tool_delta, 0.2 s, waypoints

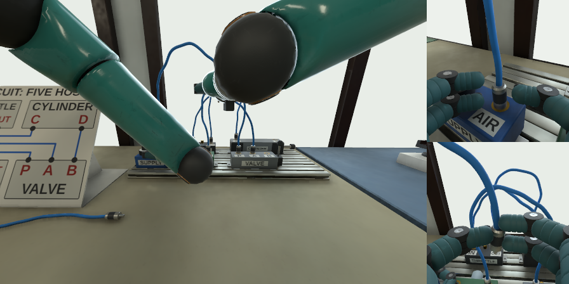R 17 -19 385, -8 5 100, 100 -1 8, 5, tips 0 -13 129, 12 9 130, -12 10 132. L -168 149 449, -56 11 82, 83 9 56, 25, tips 0 21 129, 12 -20 130, -12 -20 130. Base. Camera 232, 0 29 96, 100 0 0

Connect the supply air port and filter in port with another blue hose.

R497500503499499500495t500509495i500493496m500491496 L516493474494495500499t500500500i500500500m500500500 B500500500
